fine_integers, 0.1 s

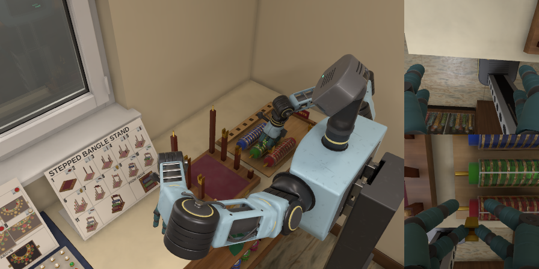R 374 -270 141, 17 -1 -98, -6 -100 0, 30, tips 19 -23 131, 19 23 131, -19 12 128, -19 -12 128. L 368 299 256, 0 0 -100, 0 -100 0, 112, tips 19 66 131, 19 -66 131, -19 -66 131, -19 66 131. Base. Camera -126 751 1174, 48 -57 -66, -76 -65 0
37354,-26979,14057,31209,-907,2718,2959,1858,-2286,13108,1857,2293,13127,-1857,1173,12832,-1857,-1159,12815,36764,29936,25618,-31414,2,27,11170,1856,6612,13103,1857,-6615,13100,-1857,-6615,13100,-1857,6615,13100,0,0,0

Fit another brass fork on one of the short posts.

37775,-19837,14303,31240,-876,2732,2984,1858,-2313,13142,1857,2319,13133,-1857,186,12395,-1857,-175,12379,36772,29961,25589,-31427,0,16,11170,1856,6612,13103,1857,-6616,13100,-1857,-6616,13100,-1857,6616,13100,-2,-2,0
